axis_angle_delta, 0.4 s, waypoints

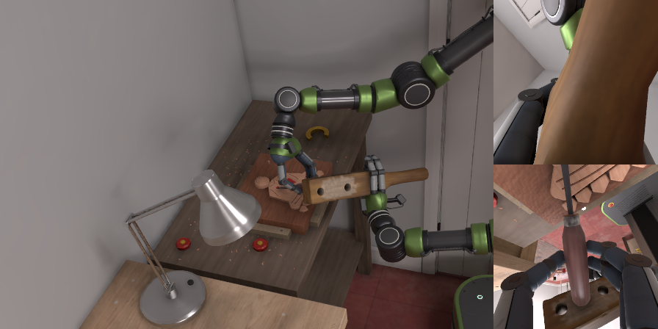R 689 27 134, -38 39 -84, -72 -69 0, 22, tips 0 -19 145, 12 19 145, -12 20 146. L 508 -10 184, 8 -70 71, 39 -64 -66, 0, tips 0 1 142, 12 -2 144, -12 -7 142. Base. Camera 516 1301 1275, 19 -76 -63, -98 -11 -16

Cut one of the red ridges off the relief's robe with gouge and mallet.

right position: 0.3 -0.1 -0.1; rotation: -0.46 0.72 -0.53 0.2; gripper: 0.7; thumb: 0.0 2.4 -1.1; index: 0.0 -1.9 -0.7; middle: 0.0 -1.9 -0.8
left position: -0.6 0.9 1.1; rotation: 0.13 -0.63 0.77 8.5; thumb: 0.0 -1.8 -1.2; index: 0.0 1.5 -0.7; middle: 0.0 0.6 -0.3
base: 0.0 0.0 0.1
